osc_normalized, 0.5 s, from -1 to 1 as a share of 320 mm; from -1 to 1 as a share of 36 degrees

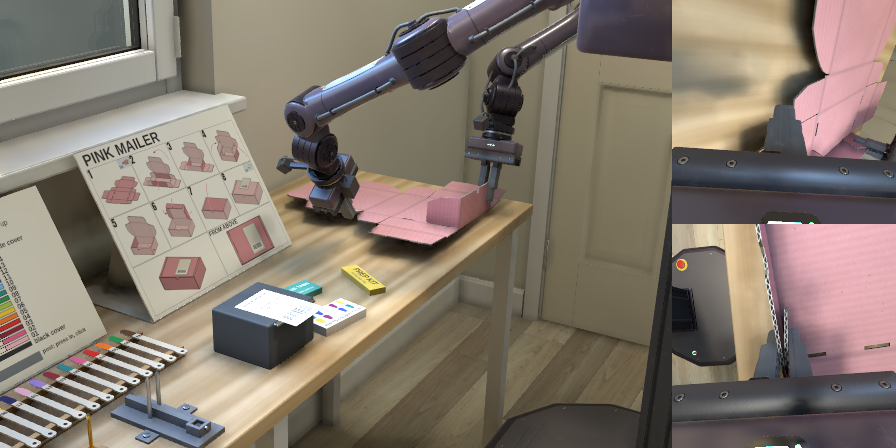R 352 -92 42, -2 36 -93, 100 0 -2, 8. L 516 210 67, 2 -62 -79, 3 -79 62, 0. Base. Camera -362 1713 713, 48 -80 -36, -85 -52 1

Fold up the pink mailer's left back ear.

[0.000, 0.000, 0.000, 0.000, 0.000, 0.000, 1.00, -0.033, -0.076, -0.117, 0.004, -0.008, 0.056, 1.00, 0.000, 0.000, 0.000]
